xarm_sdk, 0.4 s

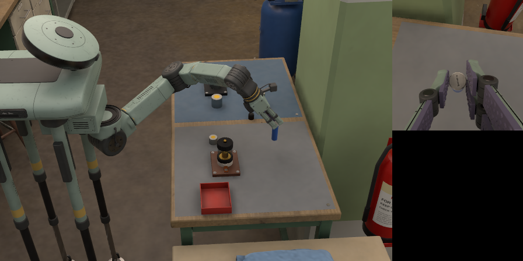R 847 -10 145, 57 11 -81, 19 -98 0, 21. Base. Camera 611 -1439 1196, -3 79 -61, 100 1 -3
arm.set_servo_cartesian([846.7, -10.0, 144.7, -179.9, -35.7, 11.1])
arm.set_gripper_position(146)
base.move(0.0, 0.0, 0.0)

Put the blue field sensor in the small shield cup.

arm.set_servo_cartesian([798.9, 82.1, 159.3, -179.2, -35.3, 19.6])
arm.set_gripper_position(87)
base.move(-0.1, 0.0, 0.0)
